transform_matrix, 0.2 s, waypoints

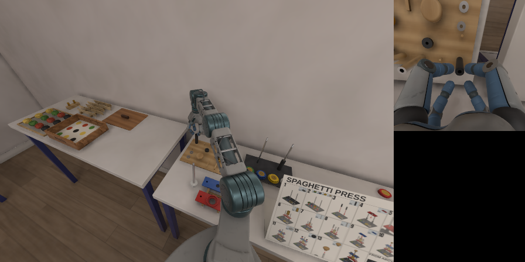R 717 -188 116, 0 0 -100, 100 5 0, 36, tips 0 -27 157, 27 0 158, 0 27 158, -28 0 158. Base. Camera 18 128 762, 70 -32 -64, -41 -91 0
matrix: -0.048 0.999 -0.001 0.717 0.999 0.048 0.001 -0.188 0.001 -0.001 -1.000 0.116; gripper: 0.036; thumb: 0.000 -0.027 0.157; index: 0.027 0.000 0.158; middle: 0.000 0.027 0.158; ring: -0.028 0.000 0.158
base: 0.000 0.000 0.000

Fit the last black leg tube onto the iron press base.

matrix: -0.041 0.999 0.009 0.717 0.999 0.041 -0.006 -0.186 -0.007 0.008 -1.000 0.079; gripper: 0.029; thumb: 0.000 -0.022 0.157; index: 0.022 0.000 0.158; middle: 0.000 0.022 0.158; ring: -0.022 0.000 0.158
